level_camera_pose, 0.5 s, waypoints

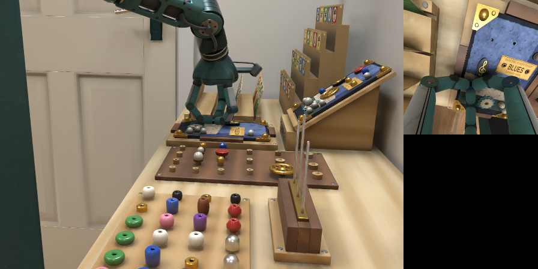R 32 238 933, 0 100 0, -36 0 -93, 8, tips 0 -12 136, 11 6 136, -11 6 136. Base. Camera 248, 0 27 96, 100 -2 0
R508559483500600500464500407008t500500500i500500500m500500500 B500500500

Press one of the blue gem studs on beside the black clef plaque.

R508555481500600500467500406015t500495500i504502500m496503500
